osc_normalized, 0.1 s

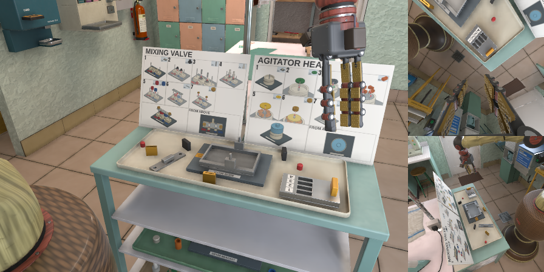R 512 -423 238, -23 -25 -94, 83 -56 -5, 44. Camera -83 -461 494, 76 44 -48, 50 -86 -1

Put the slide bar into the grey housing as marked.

[0.049, -0.017, -0.018, 0.033, -0.082, -0.171, 0.33]
